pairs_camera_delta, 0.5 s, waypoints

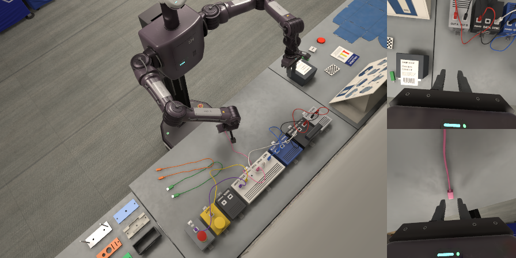R 179 -10 1557, -5 8 100, -93 35 -7, 29. L 542 -310 1483, 27 60 76, -74 63 -24, 29. Base. Camera 1438, -10 -46 -88

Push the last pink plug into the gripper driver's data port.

R: position x=+4 y=+15 z=+27 rotation rx=+0.0 ry=-0.1 rz=+0.1 grip=-29 | L: position x=+0 y=+0 z=+0 | base forward=+0 left=+0 turn_left=+0.0
